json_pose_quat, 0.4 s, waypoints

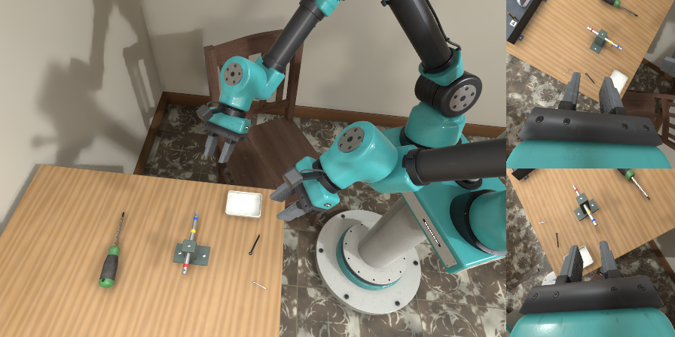R 722 -142 205, 47 53 -71, 74 -67 -2, 30. L 626 54 262, 68 2 -74, 1 -100 -2, 34. Camera 789 298 824, -19 -51 -84, -96 27 5
{"right": {"position": [0.722, -0.142, 0.205], "rotation": [0.163, -0.846, -0.370, -0.346], "gripper": 0.030}, "left": {"position": [0.626, 0.054, 0.262], "rotation": [0.009, -0.932, -0.001, -0.362], "gripper": 0.034}}

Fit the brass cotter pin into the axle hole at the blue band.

{"right": {"position": [0.815, -0.082, 0.138], "rotation": [0.183, -0.781, -0.530, -0.273]}, "left": {"position": [0.633, 0.046, 0.263], "rotation": [0.002, -0.926, -0.001, -0.378]}}
